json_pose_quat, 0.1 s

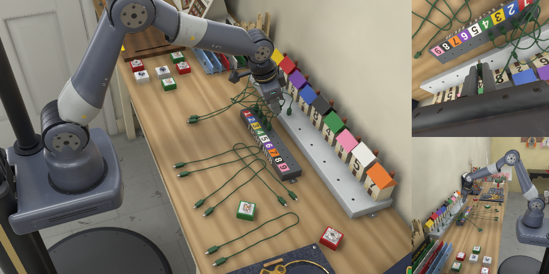R 630 -45 1003, 31 -6 -95, 17 99 0, 11. Base. Camera 117 -913 1848, 24 68 -70, 94 -33 0
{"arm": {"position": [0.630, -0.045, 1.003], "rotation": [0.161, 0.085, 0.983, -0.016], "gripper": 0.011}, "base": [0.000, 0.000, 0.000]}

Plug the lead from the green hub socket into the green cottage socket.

{"arm": {"position": [0.669, -0.073, 1.001], "rotation": [0.238, 0.084, 0.967, -0.021], "gripper": 0.000}}
